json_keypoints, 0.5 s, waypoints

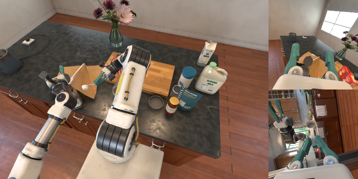R 309 -456 316, 45 87 -20, 7 -26 -96, 8. L 469 -372 433, 80 -60 0, -60 -80 0, 72. Camera -35 -73 915, 18 -55 -82, -95 -32 0
{"right": {"points": [255.0, -560.1, 340.4, 308.2, -452.1, 329.6, 310.2, -459.6, 302.2]}, "left": {"points": [373.0, -300.0, 432.9, 441.5, -408.7, 432.5, 496.6, -335.1, 433.0]}}

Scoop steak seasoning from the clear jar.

{"right": {"points": [254.6, -560.3, 341.1, 308.0, -453.4, 326.2, 309.4, -458.7, 307.0]}, "left": {"points": [372.5, -300.2, 425.3, 441.0, -409.0, 425.0, 496.2, -335.4, 425.5]}}
